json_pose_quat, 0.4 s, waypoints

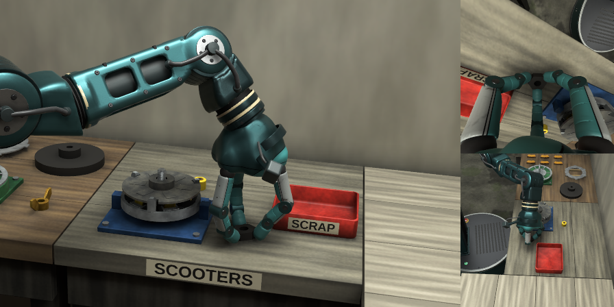R 289 -520 15, 0 0 -100, 31 95 0, 25, tips 0 -21 151, 18 10 152, -18 10 151. Base. Camera -639 -407 489, 93 -9 -37, -8 -100 5
{"arm": {"position": [0.289, -0.520, 0.015], "rotation": [0.001, -0.157, -0.988, 0.000], "gripper": 0.025, "thumb": [0.000, -0.021, 0.151], "index": [0.018, 0.010, 0.152], "middle": [-0.018, 0.010, 0.151]}, "base": [0.000, 0.000, 0.000]}

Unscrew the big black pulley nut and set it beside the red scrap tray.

{"arm": {"position": [0.294, -0.511, 0.051], "rotation": [0.001, -0.136, -0.991, -0.001], "gripper": 0.033, "thumb": [0.000, -0.026, 0.151], "index": [0.023, 0.013, 0.152], "middle": [-0.023, 0.013, 0.151]}}
